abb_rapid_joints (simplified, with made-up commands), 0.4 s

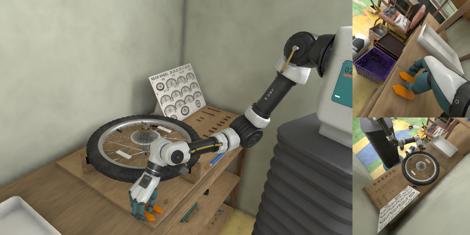R joints 10 17 83 34 -60 -28, 492 -304 807, 1 1 -100, 93 38 1, 20, tips 15 29 124, 23 64 126, 6 65 125, -10 41 66, -21 39 60. Torso joints 444. Base. Camera 750 247 1477, -49 -75 -45, -85 53 4
MoveAbsJ [10.4,17.0,82.9,33.7,-59.6,-28.5], v10, fine, tool0;
g_MoveTo 20.5;
Set_thumb [15.4,28.8,124.3];
Set_index [23.4,63.8,125.5];
Set_middle [6.1,64.8,125.1];
Set_ring [-9.6,40.5,66.2];
Set_little [-21.2,38.9,59.7];
Set_torso [444.0];
Set_base [0.0,0.0,0.0];

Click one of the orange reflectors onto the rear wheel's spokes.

MoveAbsJ [10.0,17.5,85.5,33.5,-61.4,-27.0], v30, fine, tool0;
g_MoveTo 1.4;
Set_thumb [17.3,54.7,114.9];
Set_index [21.4,49.9,121.2];
Set_middle [6.1,52.7,119.8];
Set_ring [-9.5,40.6,61.1];
Set_little [-20.3,39.5,55.9];
